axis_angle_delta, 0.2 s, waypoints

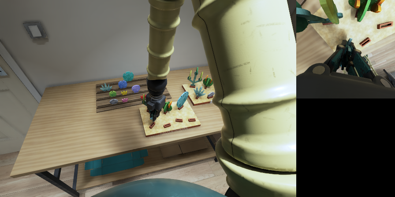R 562 -217 95, 1 0 -100, -83 -56 0, 4. Base. Camera 127 -26 701, 66 -23 -71, -33 -94 0

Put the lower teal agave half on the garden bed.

position: 0.0 0.0 -0.2; rotation: 0.81 -0.59 -0.07 0.2; gripper: 0.0
base: 0.0 0.0 0.0
